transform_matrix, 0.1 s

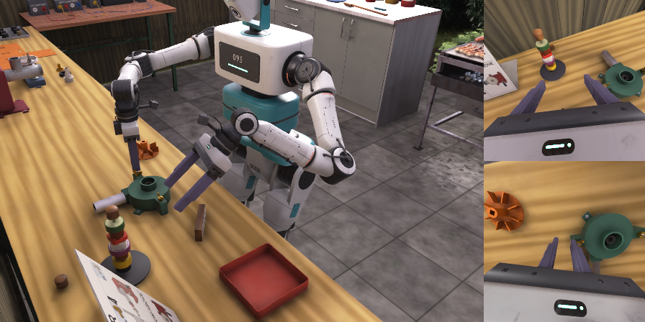R 529 -73 66, 0 0 -100, 38 92 0, 32. L 586 256 156, 70 -25 -67, -34 -94 0, 100. Base. Camera 1023 1011 792, -56 -63 -53, -75 66 0
right matrix: -0.923 0.384 -0.003 0.529 0.384 0.923 0.000 -0.073 0.003 -0.001 -1.000 0.066; gripper: 0.032
left matrix: 0.627 -0.335 0.703 0.586 -0.226 -0.942 -0.248 0.256 0.745 -0.003 -0.667 0.156; gripper: 0.100
base: 0.000 0.000 0.000

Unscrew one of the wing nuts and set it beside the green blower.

right matrix: -0.922 0.387 -0.001 0.555 0.387 0.922 -0.004 -0.070 -0.001 -0.004 -1.000 0.066
left matrix: 0.628 -0.335 0.702 0.586 -0.226 -0.942 -0.248 0.256 0.745 -0.003 -0.667 0.156
